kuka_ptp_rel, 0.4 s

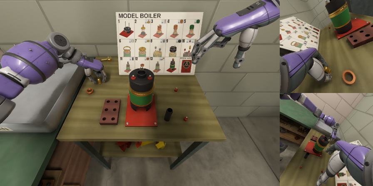R joints 135 67 -84 103 122 -77 -36, 470 -216 232, 0 0 -100, 26 96 0, 95, tips 14 -8 124, 24 102 125, 6 102 125, -10 40 66. L joints 97 37 -55 58 96 -77 -63, 624 208 19, 0 0 -100, -26 97 0, 14, tips 15 -26 124, 15 -67 125, 6 -43 75, -10 -40 66. Torso joints 355. Base. Head 0 48. Camera 186 0 413, 67 0 -74, 0 -100 0

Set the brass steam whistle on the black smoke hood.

R: GRIP(94.9)
L: PTP_REL {A1 0.10, A2 -0.24, A3 0.00, A4 -0.57, A5 0.12, A6 -0.33, A7 -0.73}
L: GRIP(4.8)
L: SET_thumb({thumb_x 0.0, thumb_y -6.3, thumb_z -0.1})
L: SET_index({index_x 0.2, index_y 6.9, index_z 0.1})
